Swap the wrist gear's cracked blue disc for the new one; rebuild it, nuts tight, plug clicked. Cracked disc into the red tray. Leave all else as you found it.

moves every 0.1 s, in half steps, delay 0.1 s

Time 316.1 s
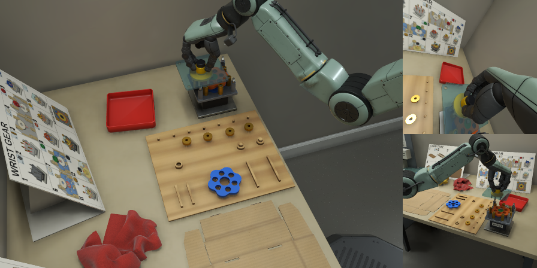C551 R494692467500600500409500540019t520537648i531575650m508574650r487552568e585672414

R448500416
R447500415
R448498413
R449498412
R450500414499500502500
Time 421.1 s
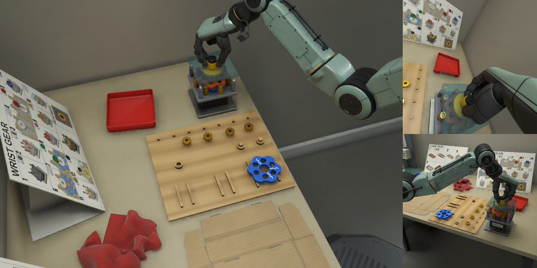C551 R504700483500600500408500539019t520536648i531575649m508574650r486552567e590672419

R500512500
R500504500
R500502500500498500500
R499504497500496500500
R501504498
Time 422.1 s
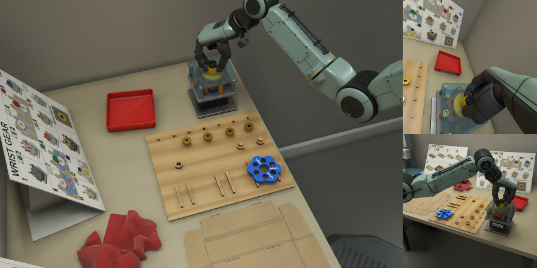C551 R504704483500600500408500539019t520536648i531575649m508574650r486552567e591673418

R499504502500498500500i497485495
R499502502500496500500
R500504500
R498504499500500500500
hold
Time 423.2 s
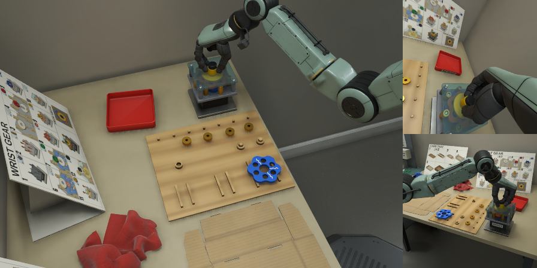C551 R504706483500600500408500538019t520536648i531574649m508573650r486552567e591673417

R502504504
R500504504
hold
R499506502
R497506501
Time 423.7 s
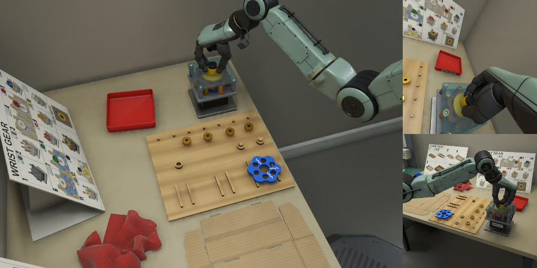C551 R504706483500600500407500538019t520536648i531574649m508573650r486552567e591673418

R498506499
R499506497
R501506498
R501508498
hold
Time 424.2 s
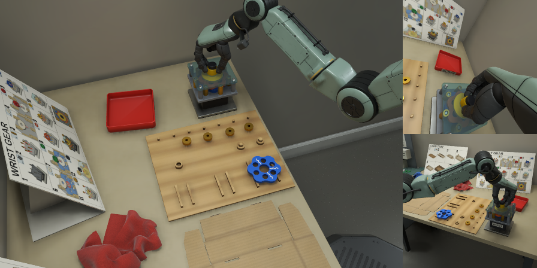C551 R503706483500600500408500538019t520536648i531574649m508573650r486552567e591673418

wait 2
R500504500
R497502501
R498500499500494500500
R499500497500490500500
R502502497500496500500
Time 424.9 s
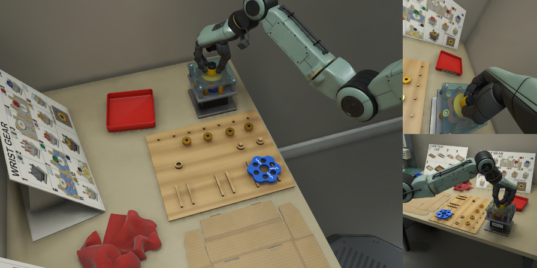C551 R503706483500600500406500535019t520536648i531574649m508573650r486552567e591673418

R504500498500506500500
R504498498500514500500
R504498500500516500500
R503498502
R502498504500500500500
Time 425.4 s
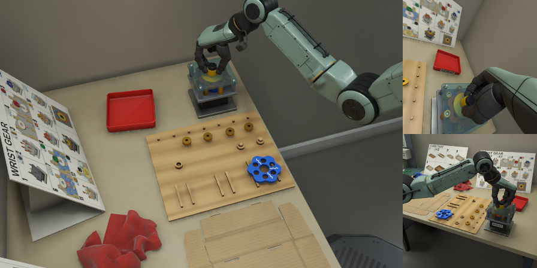C551 R504707483500600500409499542019t520536648i531575649m508573650r486552567e592674416

R502498504500490500500
R500498504500484500500
R498498503501488498500
R497498501
R499498497500504500500
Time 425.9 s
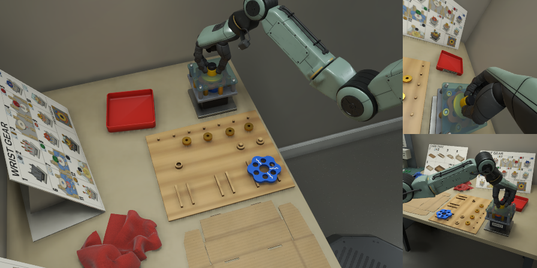C551 R503707483500600500406500534019t520536648i531575649m508573650r486552567e591673418

R499498497500514500500
R502498497500514500500
R502498497500510500500
R503498499500500500500
R504498500500490500500
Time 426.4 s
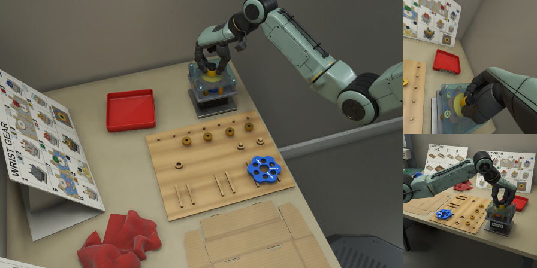C551 R503707483500600500410500543019t520536648i531575649m508573650r486552567e592674416

R505498503500484500500
R504498505500486500500t501529490m499485494
R502498504498496499500
R501498503498506499500
R499500502500512500500
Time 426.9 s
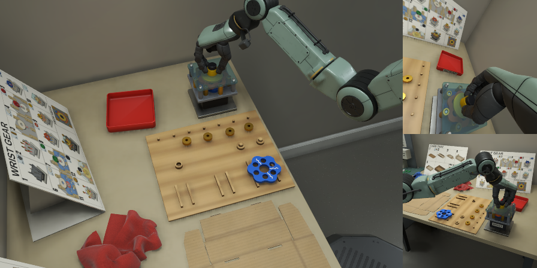C551 R503707483500600500406500535019t520536648i531575649m508573650r486552567e592673418

R498500499501516498500
hold
R499498497500500500500
R500498496500490500500
R502498497500484500500
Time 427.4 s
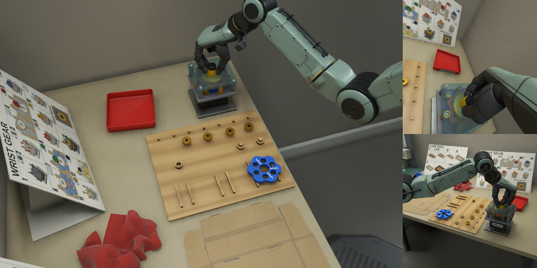C551 R503707483500600500409500541019t520536648i531575649m507573650r486552567e591674417

R504500500500486500500
R504500500
R502500501500504500500
R502502501500510500500
R502502501
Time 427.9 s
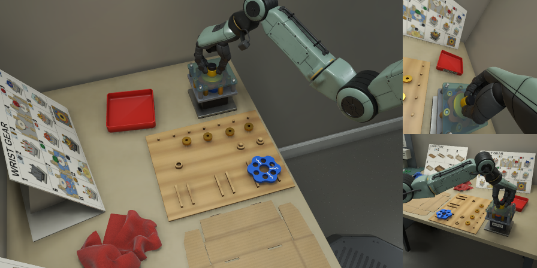C551 R503707483500600500407500537019t520536648i531575649m507573650r486552567e592673418

hold
hold
hold
Rt500523492i498488496m500488494
Rt500509498i499495499m500495498
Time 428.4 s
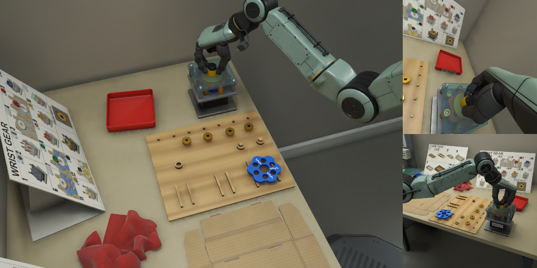C551 R503707483500600500408500538019t520536648i531575649m507573650r486552567e592674417

Rt500499500i500501500m499500500
Rm500501500
Ri500501500
Rt500500499m500501500
Rt500498500i500502500m500502500
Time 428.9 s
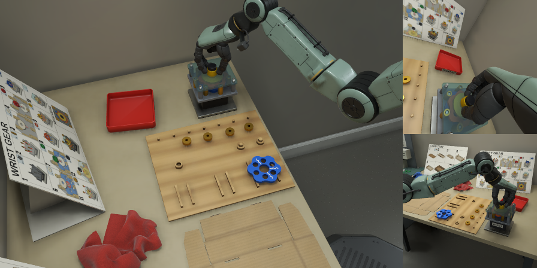C551 R504707483500600500408500538023t520534648i531577650m508575650r486552567e592674417

Rt500494500i500506500m500508500r500499503
Rt500491500i499511499m501513499r500499506
Ri499510500m501510500r500499506
Rt500497500i500504500r500499507
Rm500501500r500499506
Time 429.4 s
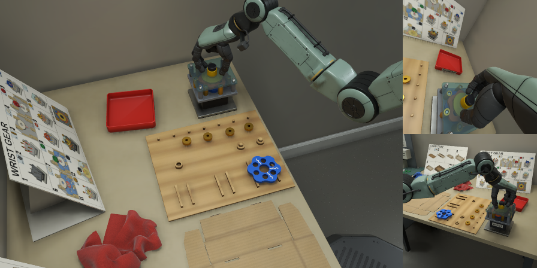C551 R504707483500600500408500538043t520525648i530588650m508587650r486551573e592674417

Rm500499500r500498505
hold
Rr500499502
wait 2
R502466497t500502500i500498500m500498500
R510436487500498500500t500505500m500497499r500500499
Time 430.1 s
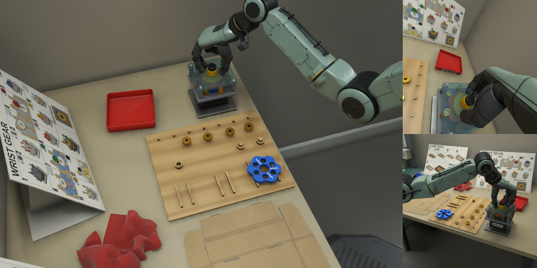C551 R504707483500600500408500538042t520526648i531587650m508586650r486548580e592674417

R531444465500494500500t499500500i500499500m500499500r501500500
R553472441498490499500t500503500i500498500m500498500r500500499
R563490429498488499500t500499500i500499500m500501500r500500501
R565498425498488499500
R565502425498488499500m500501500
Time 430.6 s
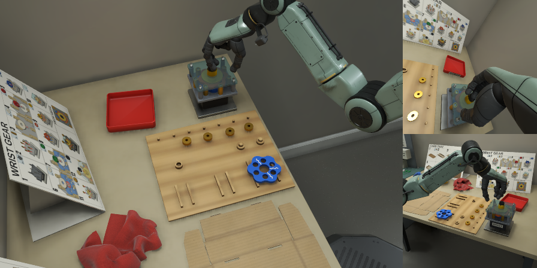C551 R514696472499600501405499532036t520529648i531584650m508584650r487548579e598678412

R564506427498488499500
R559522435498488499500
R548542445497488498500
R529562469498490496500
R510576487499494497500
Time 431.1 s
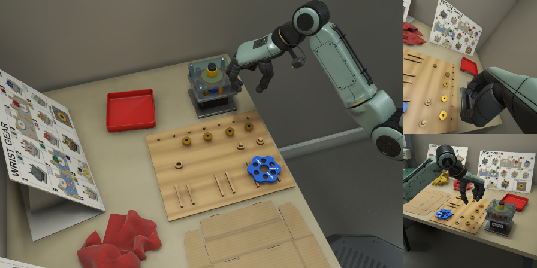C551 R530701453499600501402499522037t520528648i531584650m508585650r487548580e612687398

R502580497498494499500
R501578498
R500572500500496500500
R500562500502496501500
R500542500
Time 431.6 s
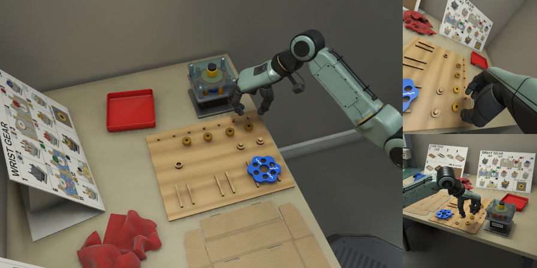C551 R531722452501600500401501516037t520528648i531584650m508585650r487548580e618689392

R501524498500498500500
R501510498
hold
R502500501
hold
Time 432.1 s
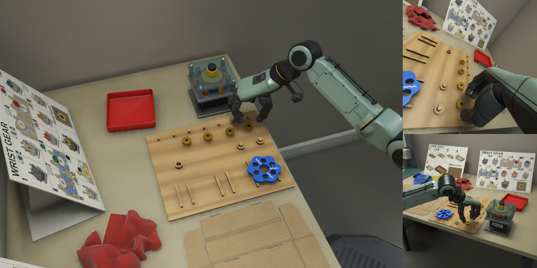C551 R531728452500600500401500515037t520528648i531584650m508585650r487548580e619689391

hold
hold
R498518492
R498536487
R499536490
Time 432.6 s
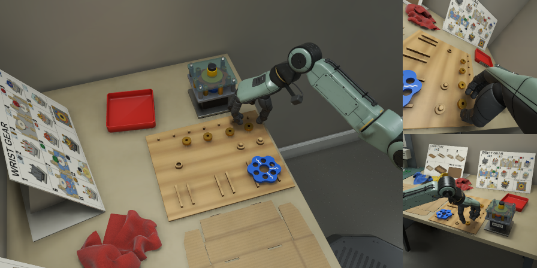C551 R531731451500600500401501515037t520528648i531584650m508585650r487548580e619689390

R499524497
R500512500
R500504500
hold
hold
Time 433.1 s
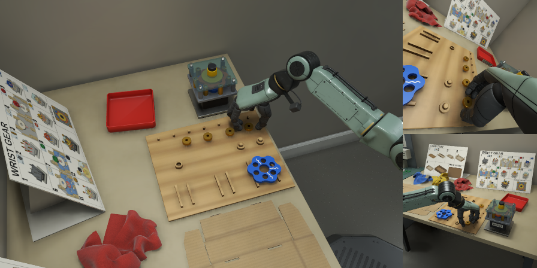C551 R531736450500600500401500515037t520528648i531584650m508585650r487548580e620689389

Ri500499500m500498500
Rt500504500i500496500m500495500
hold
Ri500496500m500495500
Rt500503500i500496500m500495500
Rt500503500i500496500m500495500
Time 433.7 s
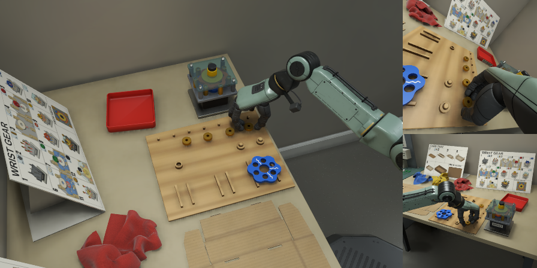C551 R531735450500600500401500515029t520532648i531580650m508579650r487548580e620689389

Ri500496500m500495500
Rt500503500i500496500m500495500
Rt499503500i500496500m500495500
Rt499499500i500495500m500501500
Rt500506498i499498499m500497498r500500499
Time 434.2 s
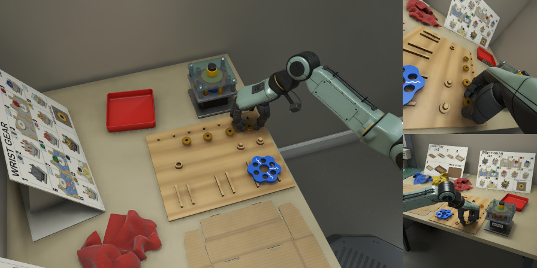C551 R531735450500600500401500515021t520534649i531575650m508573650r487548580e620689389

Rt501513496i499496498m500494497r500500496
Rt502514496
Ri499495499r500500496
Rt501511498m499494498r500500497
Rr500500497
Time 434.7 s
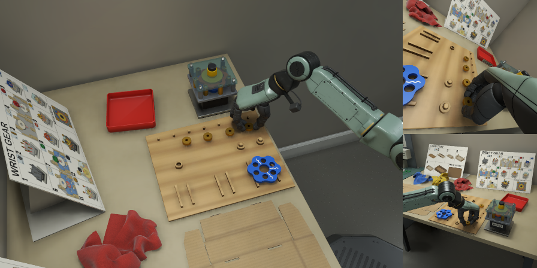C551 R531736450500600500401500515018t520536648i531575650m508573650r487549576e620689389

Ri499494498r500500497
R500496500r500501497
R500472500
R500446500r500501497
R499428502t500512496i499494498r500501497
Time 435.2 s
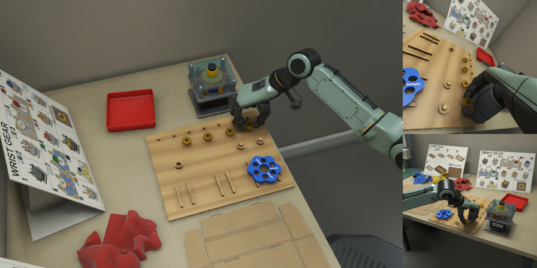C551 R531731450500600500401500515018t520536648i531574650m508573650r487549571e620689389

R499420502t500514496i499493498m500493497r500501497
R500416500t501516496i499492498m500492497r500501498
R500418500500502500500t501517495r500502499
R498418503t501518495i498491497m500491496
R494418510t501517495
